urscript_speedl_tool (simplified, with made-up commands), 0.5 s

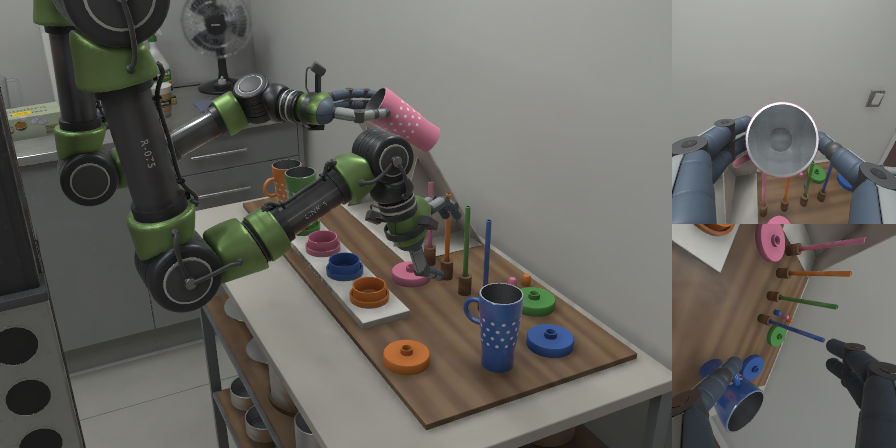R 160 592 1152, 56 63 55, 25 -75 61, 91, tips 0 -55 145, 12 53 146, -12 54 147. L 62 416 1383, 99 7 16, 16 1 -99, 64, tips 0 39 145, 12 -41 147, -12 -42 146. Base. Camera 1698, -2 43 90, 100 4 0

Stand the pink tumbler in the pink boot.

right: speedl(in_tool([-0.113, -0.036, -0.004, 0.69, 0.62, -1.06]), a=5)
right: rq_move(70)
right: set_thumb([0.000, 0.000, 0.000])
right: set_index([0.000, 0.000, 0.000])
right: set_middle([0.000, 0.000, 0.000])
left: speedl(in_tool([-0.059, -0.048, -0.090, -0.42, 0.07, 1.38]), a=5)
left: rq_move(156)
left: set_thumb([0.000, 0.000, 0.000])
left: set_index([0.000, 0.000, 0.000])
left: set_middle([0.000, 0.000, 0.000])
set_base([0.000, 0.000, 0.000])
